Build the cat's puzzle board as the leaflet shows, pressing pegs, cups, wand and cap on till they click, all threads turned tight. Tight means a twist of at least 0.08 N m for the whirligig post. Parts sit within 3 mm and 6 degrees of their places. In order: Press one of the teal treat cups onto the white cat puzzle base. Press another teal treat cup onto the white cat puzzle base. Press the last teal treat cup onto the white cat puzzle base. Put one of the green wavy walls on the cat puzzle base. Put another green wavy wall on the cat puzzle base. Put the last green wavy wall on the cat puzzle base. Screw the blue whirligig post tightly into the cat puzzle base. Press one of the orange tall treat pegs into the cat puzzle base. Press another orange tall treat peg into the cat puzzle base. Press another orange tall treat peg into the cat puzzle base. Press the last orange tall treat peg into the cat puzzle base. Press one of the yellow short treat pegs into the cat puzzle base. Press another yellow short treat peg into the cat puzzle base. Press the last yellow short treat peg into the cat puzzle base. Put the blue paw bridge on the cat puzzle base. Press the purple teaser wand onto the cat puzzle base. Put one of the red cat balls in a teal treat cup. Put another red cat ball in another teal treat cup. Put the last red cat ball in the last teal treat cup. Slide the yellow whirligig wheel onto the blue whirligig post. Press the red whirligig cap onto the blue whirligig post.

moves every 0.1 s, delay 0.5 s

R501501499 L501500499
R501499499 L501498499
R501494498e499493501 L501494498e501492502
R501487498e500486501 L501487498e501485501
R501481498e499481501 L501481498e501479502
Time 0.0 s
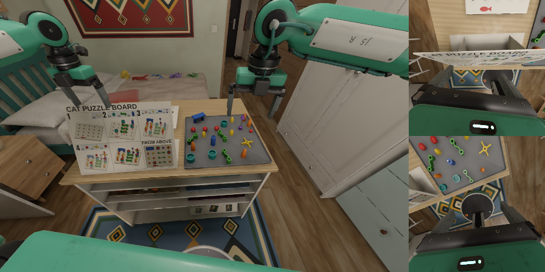C544 R534562337501600500599499488110e617521300 L399565360500600501599500488110e351529282 E507543

R501477499e499478500 L501477498e502477502
R500475499e498477500 L501474499e503476502
R501477499e498480500 L501476499e502478502
R501482499e499482501 L501481499e502480502
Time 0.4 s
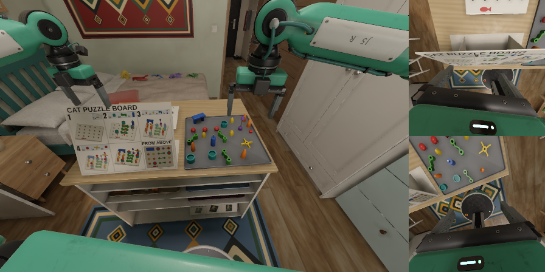C544 R534561337501600500599499488110e617521300 L399565360500600501599500488110e351529281 E507543

R501484499e500483501 L501484499e501480502
R501483498e500482501 L501482499e501480502
R501481498e500480500 L501480499e501479502
R501481498e499480501 L501481498e501479502
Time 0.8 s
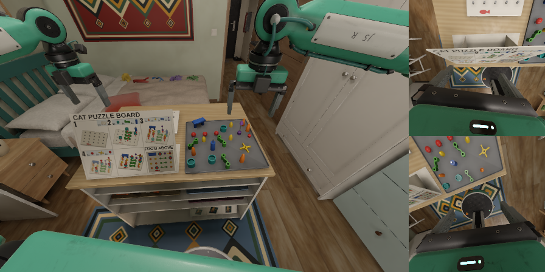C544 R534559337501600500599499488110e617520300 L399563360500600501599500488110e351529282 E507543

R501480499e499480501 L501480498e501478502
R501480499e499480501 L501479499e502477502
R501481499e499480500 L501480499e502478502
R501482498e499481500 L501482498e501480502
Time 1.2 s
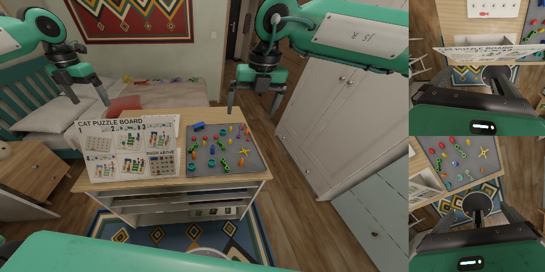C544 R534560337501600500599499488110e617520300 L399563360500600501599500488110e351529282 E507543

R501483498e500482501 L501482498e501480502
R501486498e500482501 L501485499e501480502
R501491499e500487501 L501491499e501484502
hold
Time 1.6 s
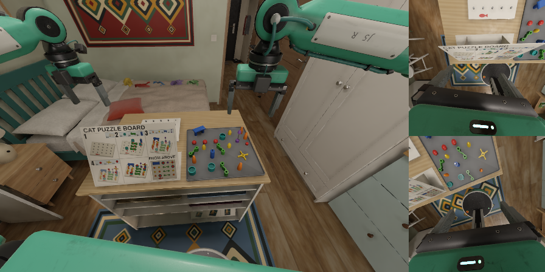C544 R534560337501600500599499488110e617520300 L399563360500600501599500488110e351529282 E507543

hold
hold
hold
hold
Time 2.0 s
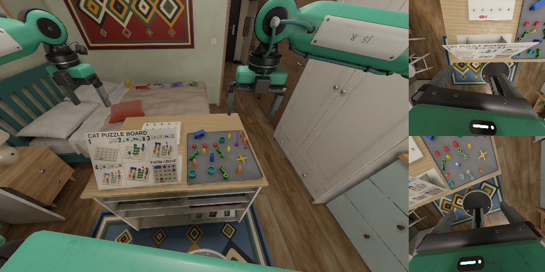C544 R534561337501600500599499488110e617521300 L399565360500600501599500488110e351529282 E507543

L501499498 B501501501
B503506508
B508514519
B513524531
B517532542
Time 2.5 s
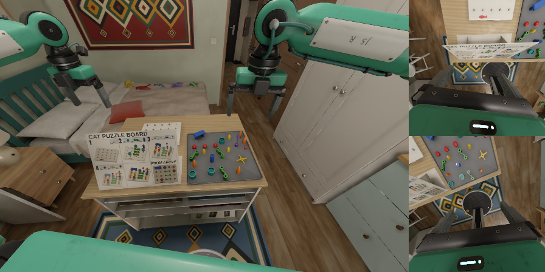C544 R534561337501600500599499488110e617521300 L399565360500600501599500488110e351529281 E507543

B521540552
B524546560
B526551566
B528555572
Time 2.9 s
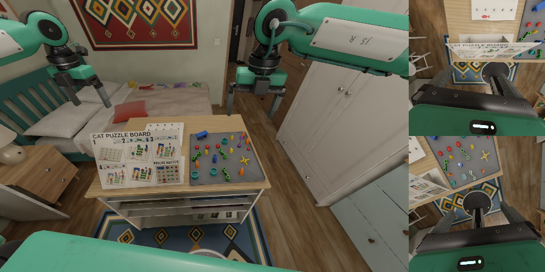C544 R533561338500600500599500488110e612521304 L399564361500600501599501488110e347529282 E507543

B529558576
B529559576
B529558575
B528555572
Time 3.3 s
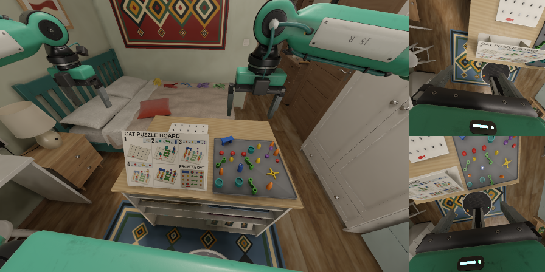C544 R534562337501600499599499488110e612521305 L399565360500600501599500488110e346529279 E507543

B526552567
B524546560
B521539552
B517531541
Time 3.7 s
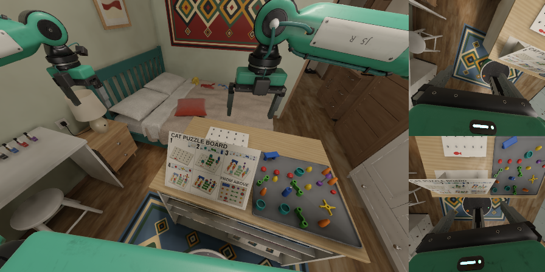C544 R534561337501600499599499488110e612521305 L399565360500600501599500488110e346529279 E507543

B512523530
B507514519
hold
hold
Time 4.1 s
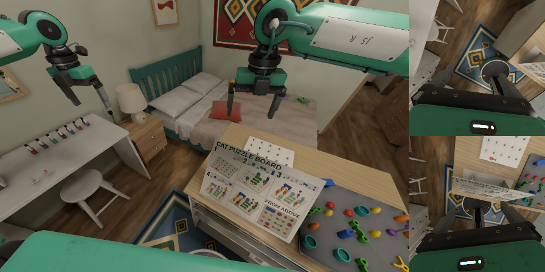C544 R534561337501600500599499488110e615520303 L399565360501600501599500488110e349529280 E507543

hold
hold
hold
hold
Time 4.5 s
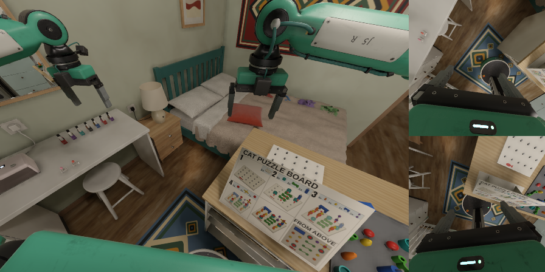C544 R534561337501600500599499488110e619521299 L400565360501600501599500488110e352529281 E507543

hold
hold
hold
hold
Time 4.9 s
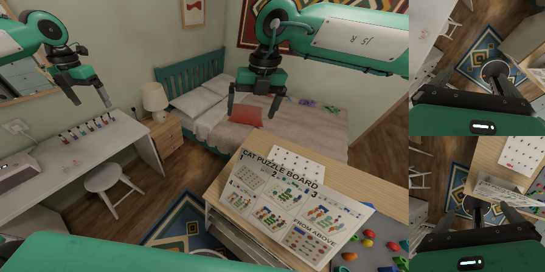C544 R534561337501600500599499488110e617521300 L399565360500600501599500488110e350529281 E507543

E497500
E482500
E454500
E420499
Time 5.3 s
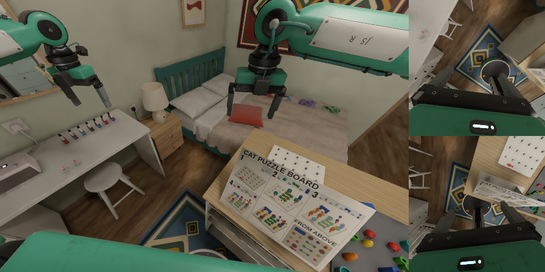C544 R534561337501600500599499488110e617521300 L399565360500600501599500488110e351529282 E507543

E389499
E368499
E360499
E364499
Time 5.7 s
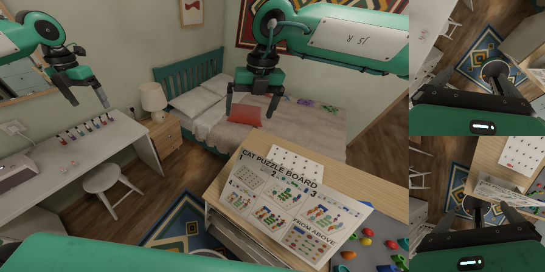C544 R529561339501600500600499492110e614521305 L394565356500600501600500492110e349529275 E505543

E381500
E409500
E444500
hold
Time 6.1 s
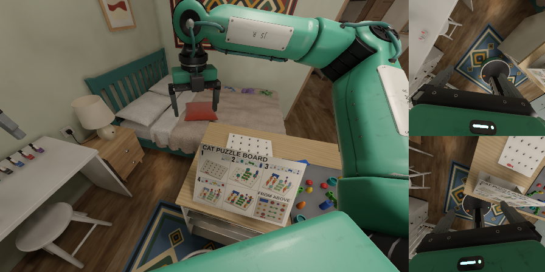C544 R476561341501600500592499539110e567521350 L348565293500600501592500539110e345529201 E477543

hold
hold
hold
hold
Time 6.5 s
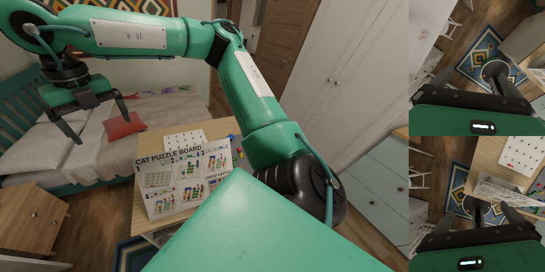C543 R426561316501600501562499579110e501521368 L336565213499600501562500578110e378529131 E448543

hold
R506497503
R512494508500501500500
R524497516500503500500
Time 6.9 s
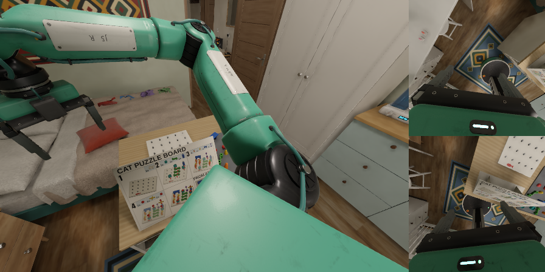C543 R421561312501600501557499582110e493521368 L338565203499600501557500582110e384529124 E445543

R537502524500505500500
R547508529500507500500e549510519
R552512531500509500460e556512518
R553515530500509500460e558518516
R553516528500509500460e559522513
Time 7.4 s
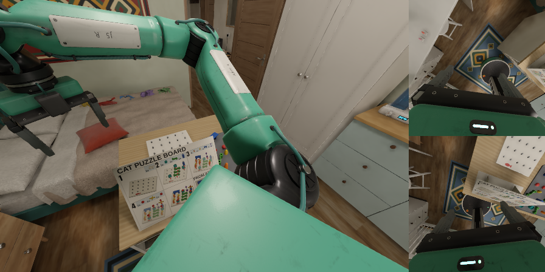C543 R426560315501600501559499581110e499521370 L338565203500600501557500582110e385529124 E445543

R553518526500509500478e560523508
R553520526500509500500
R553521525500509499500
R554522524500509499500
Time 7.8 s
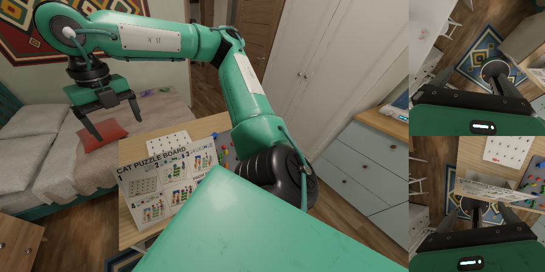C543 R447564328500600501568499573076e523527378 L338565203499600501557500582110e384529124 E445543

R553523522500509500500
R553524521500509500500
R553525520500509499500
R553526519500509499500
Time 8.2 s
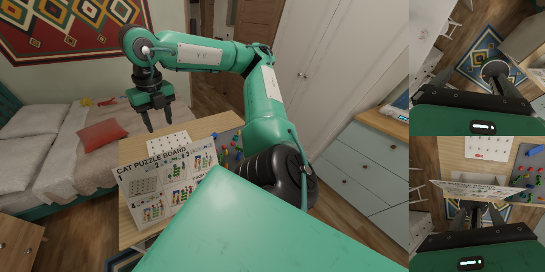C543 R470573339500600500578500563054e551540380 L337565203499600501557500582110e384529124 E445543

R552527518501508500500
R552529517501508500500e554535456
R551532515500508499500e549528452
R549533514500507499500e549511446
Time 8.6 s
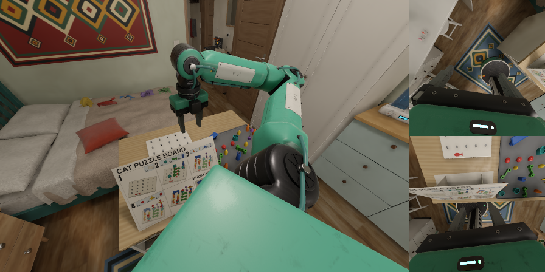C543 R493583349500600500586500551054e580555372 L337565203499600501557500582110e384529124 E445543

R548535514501507500500e545494441
R547537513501507500500
R546539511501506500500
R543542510500505500500
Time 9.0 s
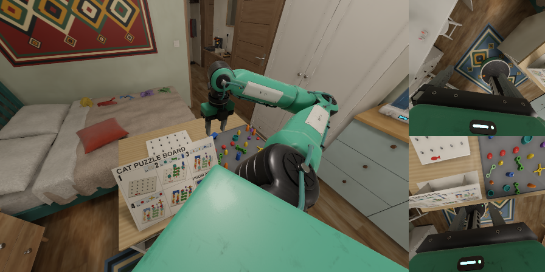C543 R516596356500600500591501540054e604570352 L337565204499600501557500582110e384529124 E445543

R540546508500504500500e516502459
R536549507501503500500e511504466
R531553505e506506475
R525554503e504503484
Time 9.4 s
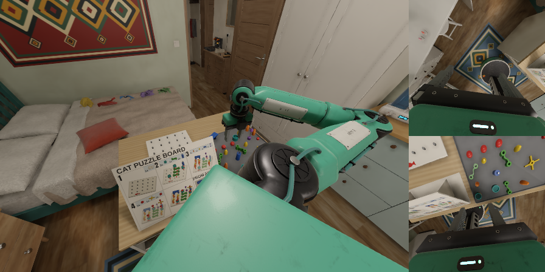C543 R537612362500600500595501531054e622569326 L337565204499600501557500582110e384529124 E445543

R518555502e501504494
R512553502e499499505
R506543501500501500500e497490515
R503531500e498494512
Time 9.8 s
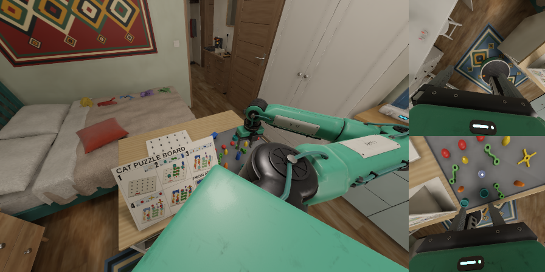C543 R553634365500600500596500527054e627571310 L337565204499600501557500582110e383529125 E445543

R501518499
R500509499
hold
hold
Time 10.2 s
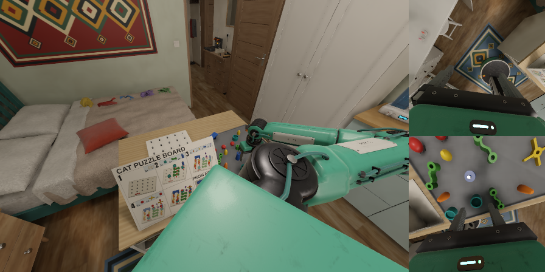C543 R558656366500600500596500526054e626570312 L337565204499600501557500582110e383529125 E445543

hold
hold
R499507496
R498514493
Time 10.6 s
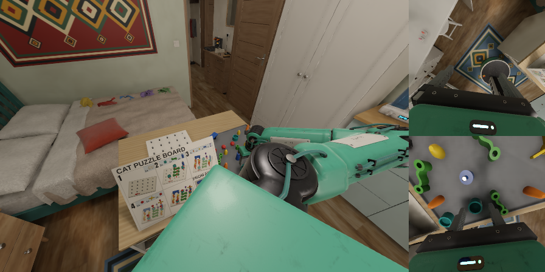C543 R558662366500600500597500526054e626570314 L337565204499600501557500582110e383529124 E445543

R499519494e497506505
R499521496e498508504
R499516497
R500509499
hold
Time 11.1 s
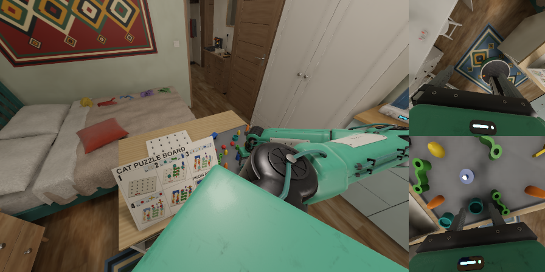C543 R558664364500600500597500526054e626570315 L337565204499600500557500582110e383529124 E445543

R501501499
R501501499501500500460
R501501499501500500460
R501501499500500500460
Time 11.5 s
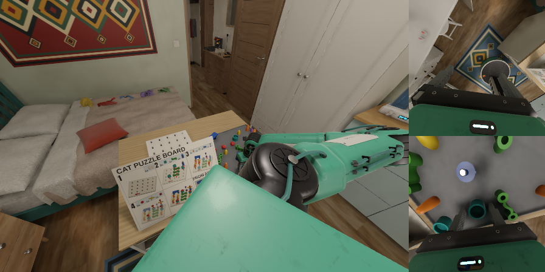C543 R557671363500600500597500526054e625573317 L337565204499600500557500582110e383529124 E445543

R501501499500500500490
R500501500500500500490
R500501500500500500490
hold
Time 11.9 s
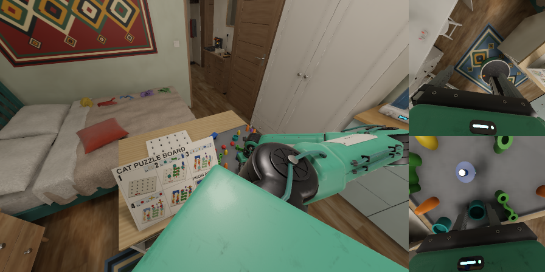C543 R557671363500600501597500526039e625573317 L337565204499600500557500582110e383529124 E445543

R501501499
hold
hold
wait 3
R501501499
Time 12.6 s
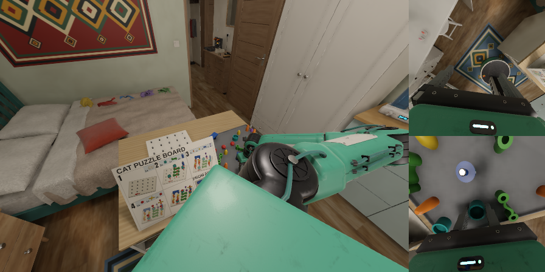C543 R557671363500600500597500526039e625573317 L337565204499600500557500582110e383529124 E445543

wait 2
R501494499
R501485499e503495493
R501472499e504492489
R499461501e506489487
R495459508e501493497
R488464518e496496513
R477472532e487501535
R468480543500501500500e480502550
